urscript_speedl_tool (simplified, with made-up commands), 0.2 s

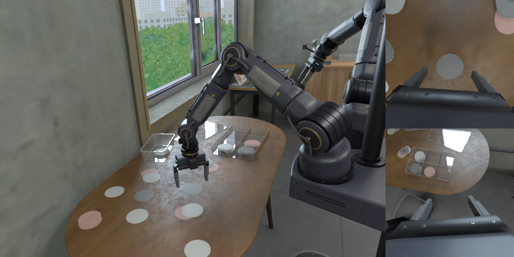R 551 335 1435, -50 86 9, 18 0 98, 88. L -40 607 960, 0 100 0, 95 0 30, 110. Base. Camera 1398, -2 37 93, 100 6 0

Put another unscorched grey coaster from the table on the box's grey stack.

right: speedl(in_tool([0.000, 0.000, 0.000, 0.00, 0.00, 0.00]), a=5)
right: rq_move(50)
left: speedl(in_tool([-0.002, 0.001, 0.012, 0.00, 0.00, 0.00]), a=5)
left: rq_move(0)
set_base([0.000, 0.000, 0.00])
